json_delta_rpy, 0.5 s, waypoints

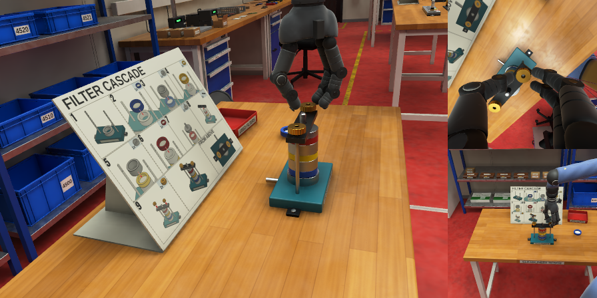R 773 -133 1017, 0 0 -100, -100 -10 0, 33, tips 0 -28 176, 15 27 178, -15 27 179. Base. Camera 1040 574 1254, -11 -90 -41, -98 16 -9

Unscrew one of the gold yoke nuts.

{"arm": {"position": {"x": -1.0, "y": -2.5, "z": -0.5}, "rotation": {"roll": -0.2, "pitch": -0.2, "yaw": -56.6}, "thumb": {"thumb_x": 0.0, "thumb_y": 0.2, "thumb_z": -0.2}, "index": {"index_x": 0.0, "index_y": 0.1, "index_z": -0.1}, "middle": {"middle_x": 0.0, "middle_y": 0.1, "middle_z": -0.1}}, "base": {"forward": 0.4, "left": 0.3, "turn_left": 0.0}}
